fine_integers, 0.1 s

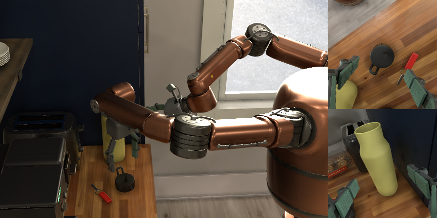R 581 376 178, 75 50 -44, 56 -83 1, 105. L 505 533 118, 0 0 -100, 2 100 0, 99. Camera -467 1400 1122, 57 -63 -52, -74 -68 1
58138,37628,17844,-23254,-7139,-14566,10502,50537,53255,11823,285,31376,-28,9895

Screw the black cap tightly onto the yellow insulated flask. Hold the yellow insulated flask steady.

59852,39002,15773,-22035,-7327,-15261,10499,50523,53201,11861,297,31372,-28,9898
